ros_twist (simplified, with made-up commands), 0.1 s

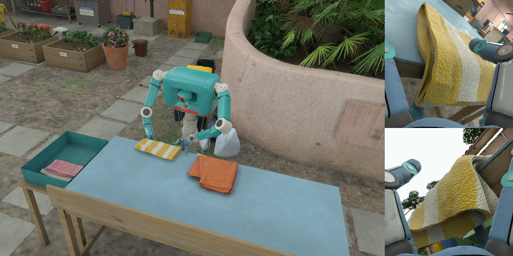R 492 -117 791, 67 20 71, 67 24 -70, 89, tips 0 -51 123, 92 0 112, 0 51 123, -97 0 108. L 489 103 802, 95 -30 -1, -4 -14 99, 66, tips 0 41 123, 93 0 111, 0 -39 123, -96 0 109. Base. Camera 2036 845 2095, -78 -31 -54, -40 91 5

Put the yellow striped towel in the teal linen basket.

right_twist: {linear: {x: -0.011, y: -0.003, z: 0.008}, angular: {x: -0.03, y: 0.08, z: 0.00}}
right_gripper: {position: 0.089}
right_thumb: {thumb_x: 0.000, thumb_y: 0.000, thumb_z: 0.000}
right_index: {index_x: 0.000, index_y: 0.000, index_z: 0.000}
right_middle: {middle_x: 0.000, middle_y: 0.000, middle_z: 0.000}
right_ring: {ring_x: 0.000, ring_y: 0.000, ring_z: 0.000}
left_twist: {linear: {x: 0.001, y: -0.009, z: 0.002}, angular: {x: 0.00, y: 0.00, z: 0.00}}
left_gripper: {position: 0.054}
left_thumb: {thumb_x: 0.000, thumb_y: 0.000, thumb_z: 0.000}
left_index: {index_x: 0.000, index_y: 0.000, index_z: 0.000}
left_middle: {middle_x: 0.000, middle_y: 0.000, middle_z: 0.000}
left_ring: {ring_x: 0.000, ring_y: 0.000, ring_z: 0.000}
cmd_vel: {linear: {x: 0.000, y: 0.000}, angular: {z: 0.00}}
